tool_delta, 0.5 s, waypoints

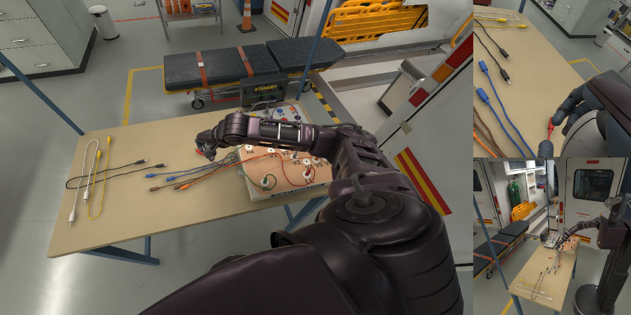R -102 513 341, -17 97 -15, -66 0 75, 10, tips 15 24 91, 14 56 91, 5 36 63, -8 33 56, -17 33 50. Base. Head -28 57. Camera 1494, 0 84 54, 100 0 0

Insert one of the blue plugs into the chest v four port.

R567560600496538509501t500500500i500500500m500500500r500501500l500500500 B500500500 E500500
